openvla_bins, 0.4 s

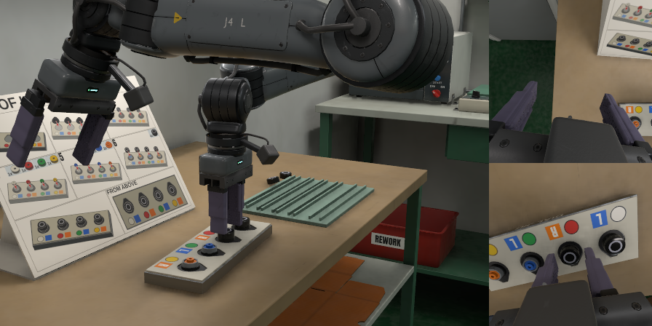R -30 100 1145, -1 97 24, 49 -21 85, 41. L -250 -12 875, -43 84 32, 58 -2 82, 94. Base. Camera 430, 0 -97 -24

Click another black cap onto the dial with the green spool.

137 97 169 128 128 128 112 128 128 128 128 128 128 255 128 128 128
